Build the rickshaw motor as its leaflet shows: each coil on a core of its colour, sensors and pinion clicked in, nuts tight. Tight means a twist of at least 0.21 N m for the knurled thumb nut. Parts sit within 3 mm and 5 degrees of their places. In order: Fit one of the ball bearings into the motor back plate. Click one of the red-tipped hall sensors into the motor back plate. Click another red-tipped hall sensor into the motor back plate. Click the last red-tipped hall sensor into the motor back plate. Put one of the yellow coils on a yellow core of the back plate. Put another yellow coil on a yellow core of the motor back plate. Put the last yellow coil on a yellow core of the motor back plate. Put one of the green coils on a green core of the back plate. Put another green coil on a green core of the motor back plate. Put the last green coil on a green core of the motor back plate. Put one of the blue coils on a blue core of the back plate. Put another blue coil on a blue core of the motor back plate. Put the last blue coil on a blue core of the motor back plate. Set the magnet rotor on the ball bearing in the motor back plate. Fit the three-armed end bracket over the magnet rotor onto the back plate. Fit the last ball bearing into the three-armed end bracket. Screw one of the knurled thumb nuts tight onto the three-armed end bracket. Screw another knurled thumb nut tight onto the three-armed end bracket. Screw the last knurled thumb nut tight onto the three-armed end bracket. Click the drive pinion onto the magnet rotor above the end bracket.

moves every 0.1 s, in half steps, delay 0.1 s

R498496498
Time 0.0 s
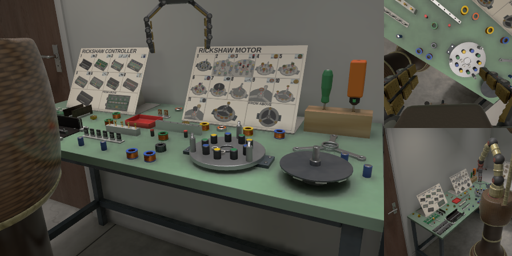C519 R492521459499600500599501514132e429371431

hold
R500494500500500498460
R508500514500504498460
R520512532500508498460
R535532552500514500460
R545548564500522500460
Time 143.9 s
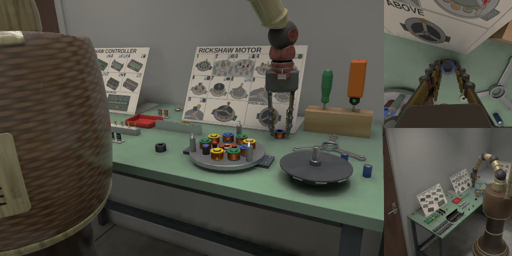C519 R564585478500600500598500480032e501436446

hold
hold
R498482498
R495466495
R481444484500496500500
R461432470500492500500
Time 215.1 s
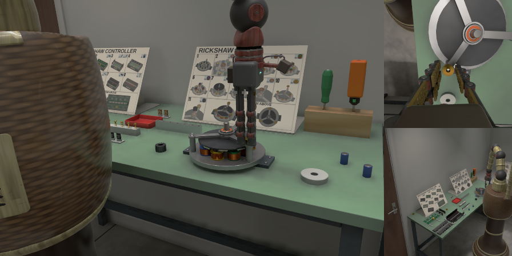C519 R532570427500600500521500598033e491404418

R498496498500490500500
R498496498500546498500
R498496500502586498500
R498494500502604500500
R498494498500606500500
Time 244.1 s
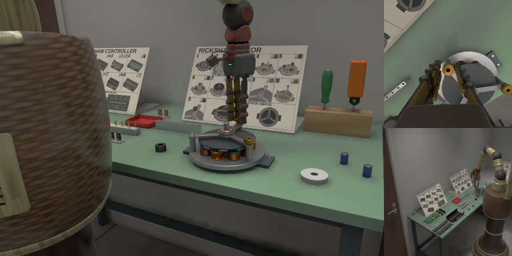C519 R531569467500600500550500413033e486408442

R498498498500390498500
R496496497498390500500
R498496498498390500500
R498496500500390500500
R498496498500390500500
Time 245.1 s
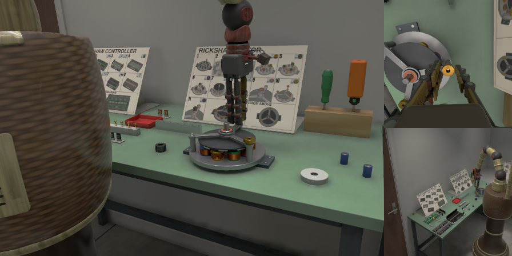C519 R531569467500600500543500590033e486408442

R498496500498390500500
R498496498498398500485
R498496498500438500500
R498498498502490500500
R498496498502548500500
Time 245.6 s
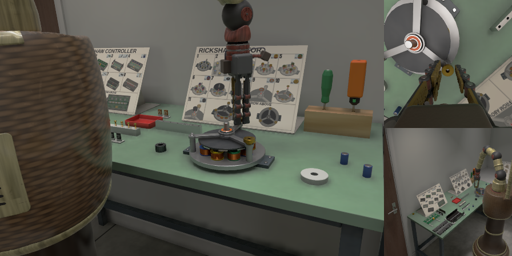C519 R531570468500600500478500598031e486408442

R498496498500590500500
R498496500500606500500
R498496498500610500500
R498496498500610500500
R498496498500610500500
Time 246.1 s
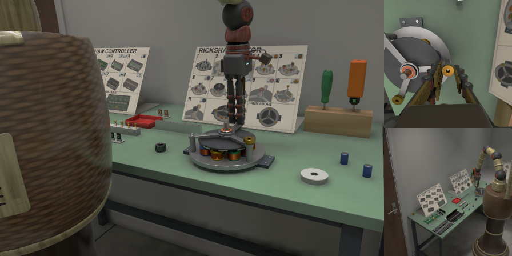C519 R531570468500600500566500575026e486408442

R496496497500610500500
R496496497502610500500
R496496497502610500500
R496496497500610500500
R496496497500610500500
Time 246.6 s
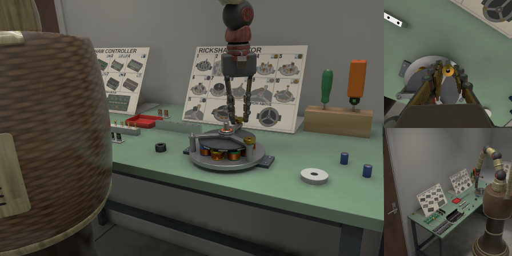C519 R531570468500600500598500482026e486408442

R496496497500610500500
R496494497500610500500
R494494497502610500500
R494494497502610500500
R494494497500610500500
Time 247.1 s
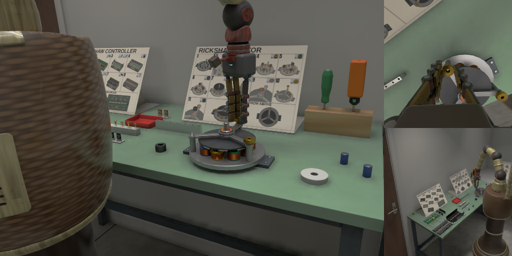C519 R531570467500600500534500406026e486408442

R494494499500610500500
R494494499502610500500
R496494499502610500500
R496494499502610500500
R496494499502610500500
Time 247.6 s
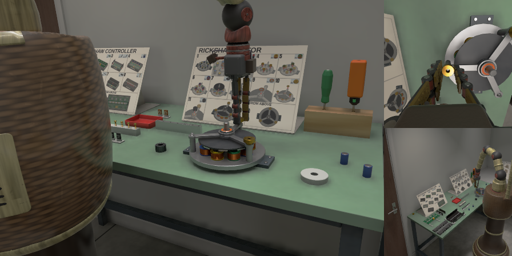C519 R531570467500600499445500416026e486408442

R496494499502610500500
R496494499502610500500
R496494499502610500500
R496494499502610500500
R496494499502610498500
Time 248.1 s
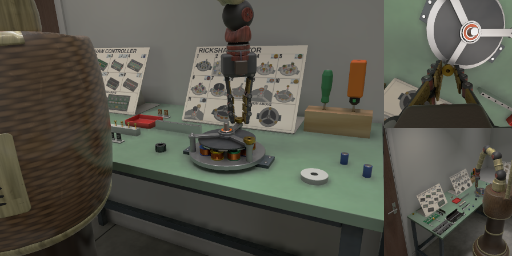C519 R531570467500600500401500515026e486408442

R496494499502610498500
R496494499500602500510
R498494500500564500507
hold
hold
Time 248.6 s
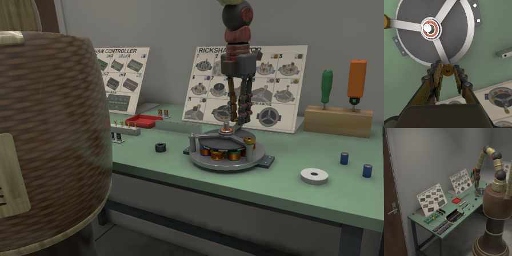C519 R531570467500600500434500575026e486408442

hold
R498496498
hold
hold
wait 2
R498496498500454500500
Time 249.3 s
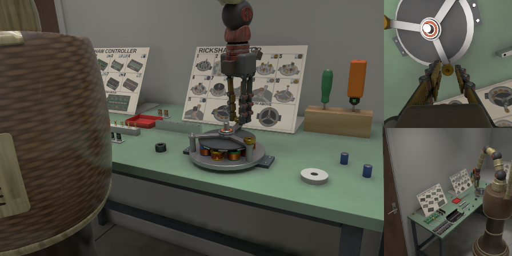C519 R531570468500600500433500575033e486408442

R498496498500406500500
R498496498500390500500
R498496498500390500500
R498496498500390500500
R498496498500390500500
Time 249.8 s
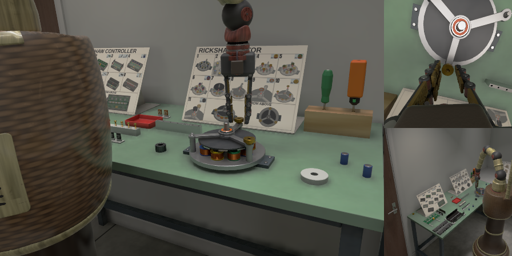C519 R531569467500600500400500509033e486408442

R498496498500390500500
R498496498500390500500
R498498498500390500500
R498498498498388500500
R498496498498388500500
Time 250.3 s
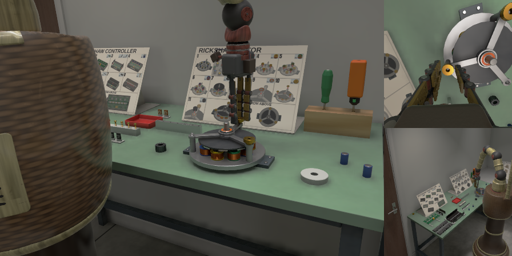C519 R531570467500600500451500413033e486408442

R498496500500390500500
R498496498500390500500
R498496498500390500500
R498496498500390500500
R498496498500390500500
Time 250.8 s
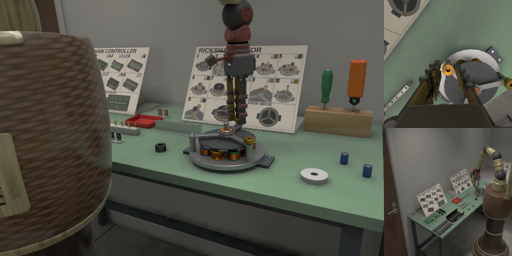C519 R531569468500600500541500409033e486408442

R498498498500390500500
R498496498500390500500
R498496498500390500500
R498496498500390498500
R498498498500388498500
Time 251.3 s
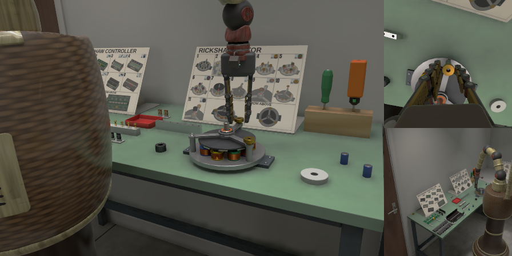C519 R531569467499600500600501499033e486408442

R498496498498388500500
R498496500498390500500
R498496500500390500500
R496496497500390500500
R498496498500390500500
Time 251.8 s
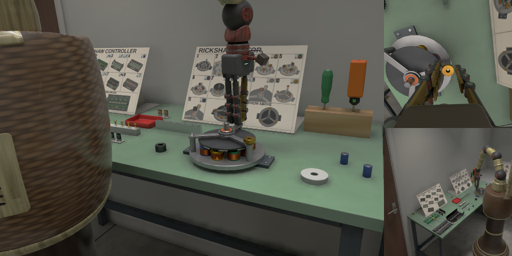C519 R531569468500600500551500586033e486408442

R498496498500390500500
R498496498500398500485
R498498498500438500500
R498498498500490500500
R498496498500548500500
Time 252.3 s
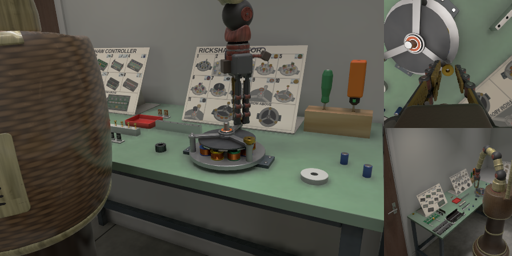C519 R531570468500600500475500597029e486408442

R498496498502590498500
R498496498502606498500
R498494498500610500500
R498494498500610500500
R498494498502610500500
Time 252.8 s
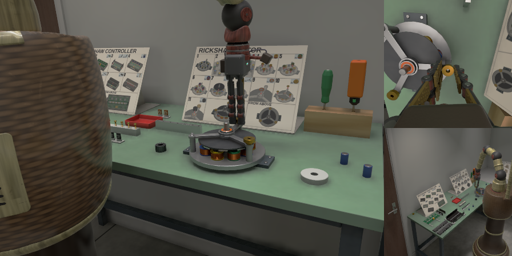C519 R531570468500600500557500582026e486408442

R496494497502610500500
R496494497502610500500
R496494497500610500500
R496494497500610500500
R496494497502610500500
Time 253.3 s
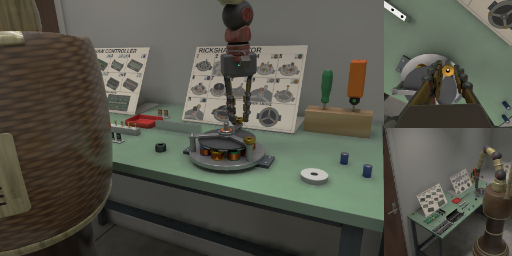C519 R531570468500600500600500503026e486408442

R496494497502610500500
R496494497500610500500
R496494497500610500500
R494494497502610500500
R494494497502610500500
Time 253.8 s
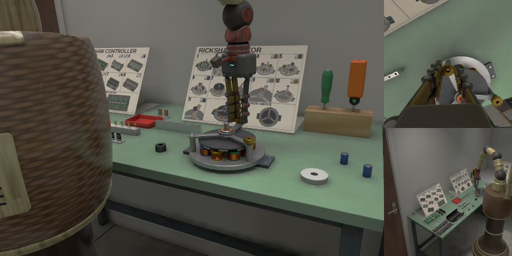C519 R531570467500600500554500416026e486408442

R494494499502610500500
R494494499502610500500
R496494499502610500500
R496494499502610500500
R496494499502610500500
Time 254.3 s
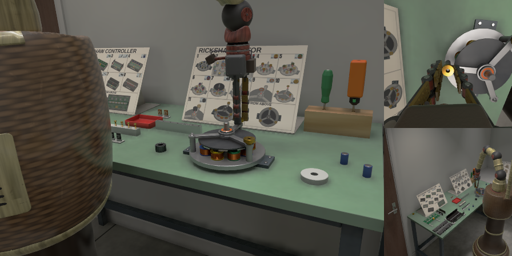C519 R531570467500600499455500411026e486408442

R496494499502610500500
R496494499504610501500
R496494499502610498500
R496494499502610498500
R496494499502610498500
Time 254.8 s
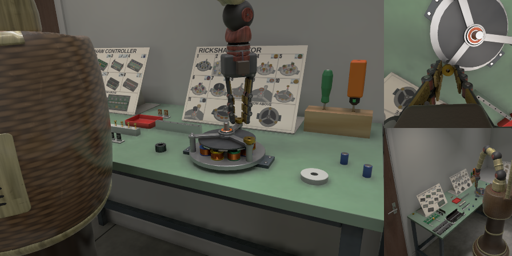C519 R531570467500600500400500493026e486408442

R496494499502610500500
R496492499500602500510
R498492500500564500507
hold
hold
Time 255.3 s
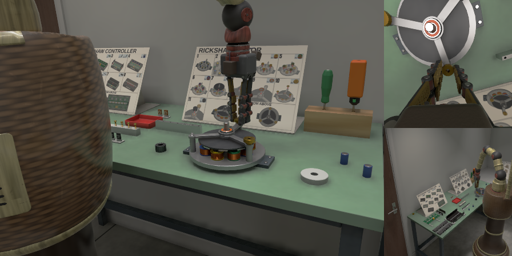C519 R531570467500600500432500573026e486408442

hold
hold
hold
R498498498
hold
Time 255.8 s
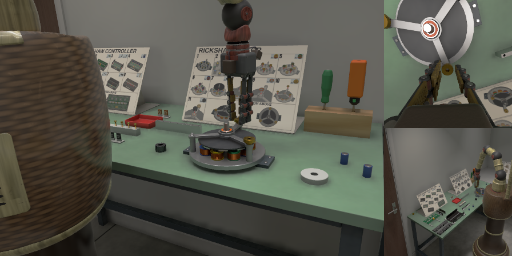C519 R531569468500600500432500574033e486408442

hold
hold
R498496498500454500500
R498496498500408500500
R498498498500390500500
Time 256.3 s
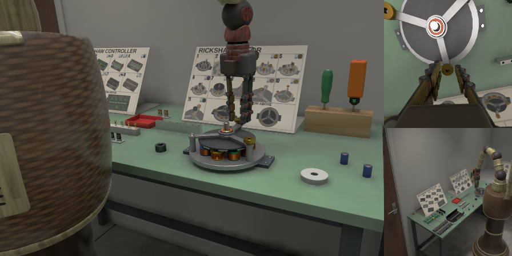C519 R531569468500600500412500547033e486408442

R498498498500390500500
R498496498500390500500
R498496498500390500500
R498496498500390500500
R498496498500390500500
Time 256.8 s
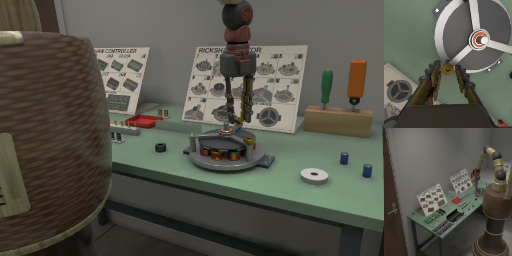C519 R531570468500600500410500457033e486408442

R498496498500390500500
R498496498500390500500
R498496498500390500500
R498496498498390500500
R498496498498390500500
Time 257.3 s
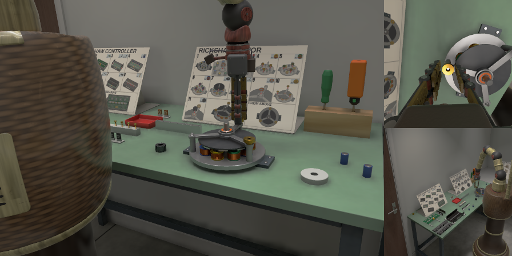C519 R531569467500600500501500400033e486408442

R498496498500390500500
R498498498500390500500
R498498498500390500500
R498496498500388500500
R498496498500388500500
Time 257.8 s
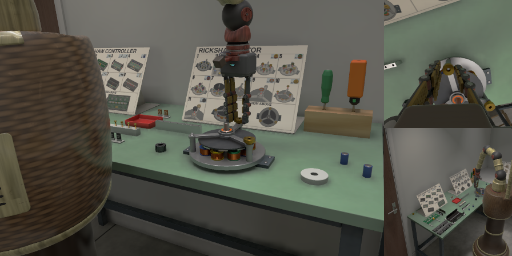C519 R531570467500600500587500450033e486408442

R498496498500390500500
R498496498500390500500
R498496498500390498500
R498496500500390498500
R498496500500390500500
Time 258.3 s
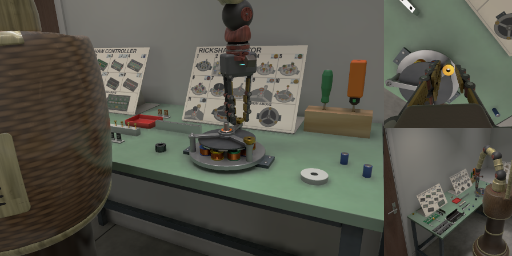C519 R531569467500600500587500549033e486408442

R498496498498390500500
R498498498498390500500
R498496498500390500500
R498496498500390500500
R498496498500398500485
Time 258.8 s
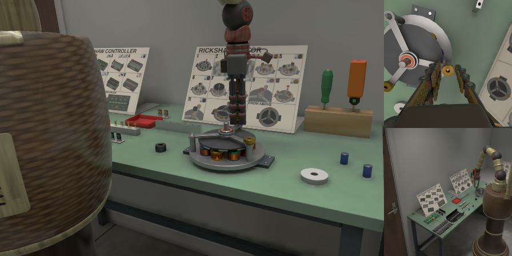C519 R531569467500600500512500599033e486408442

R498496498500440500500
R498496498500490500500
R498496498502546500500
R498498498502588498500
R498498498500608500500
